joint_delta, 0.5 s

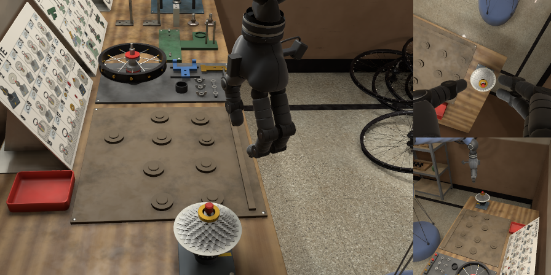R joints -22 137 29 110 -71 38 68, 665 -430 287, 0 0 -100, 35 94 0, 60, tips 0 -42 168, 15 41 169, -15 41 169. Torso joints 587. Base. Camera 1137 -88 728, -58 -54 -62, -70 71 4

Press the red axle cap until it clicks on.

done
